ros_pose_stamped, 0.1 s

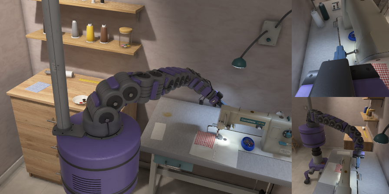R 574 -599 154, -10 -82 -56, -99 11 1, 0. Base. Camera -817 -298 953, 86 12 -49, 18 -98 6
pose: {position: {x: 0.5742, y: -0.5988, z: 0.1535}, orientation: {x: 0.590, y: -0.656, z: 0.311, w: 0.352}}
gripper: {position: 0.0000}
base: {forward: 0.0000, left: 0.0000, turn_left: 0.000}

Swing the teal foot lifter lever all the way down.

pose: {position: {x: 0.5690, y: -0.5990, z: 0.1417}, orientation: {x: 0.591, y: -0.657, z: 0.310, w: 0.350}}
gripper: {position: 0.0004}
base: {forward: 0.0002, left: 0.0002, turn_left: 0.000}
